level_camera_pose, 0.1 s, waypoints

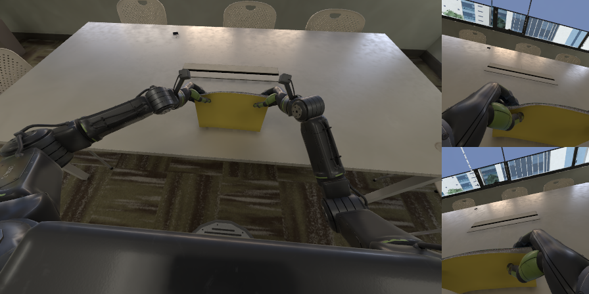R 147 450 495, -67 67 31, 42 0 91, 18, tips 15 30 125, 21 63 126, 4 63 125, -13 64 122, -28 66 109. L -56 449 510, 72 67 20, 27 0 -96, 6, tips 18 -38 125, 21 -54 122, 4 -63 125, -13 -64 121, -28 -66 110. Base. Head 5 58. Camera 1378, 0 85 53, 100 0 0
R537612374433567531542500591018t500500500i500500500m500500500r500500500l500500500 L486612378572567520527500404006t500500500i500500500m500500500r500500500l500500500 B500500500 E500500

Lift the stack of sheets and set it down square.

R537612374432567531542500591018 L486612378572566520527500404000t500497499i500504498 B500501500
